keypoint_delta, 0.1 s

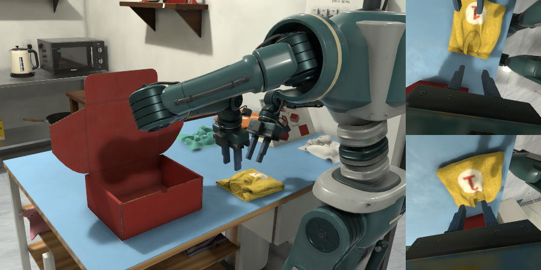R 183 475 1135, -33 86 -40, 63 -11 -77, 36. L 100 448 1023, 11 98 17, 59 7 -80, 40. Base. Camera 570, 1 33 94, 100 -3 0

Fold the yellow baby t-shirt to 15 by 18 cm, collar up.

R476496498515505492515498493 L518509492496501507496497506 B500500500
